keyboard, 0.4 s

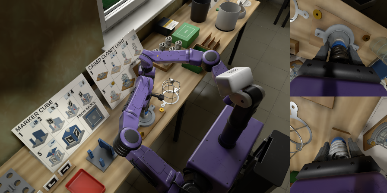R 6 1097 985, 0 100 0, -99 0 12, 59. L -10 1062 756, 0 100 0, -38 0 -93, 58. Base. Camera 1153, 0 78 63, 100 1 0

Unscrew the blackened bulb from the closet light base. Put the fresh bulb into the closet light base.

R> f1 x6 L> x6
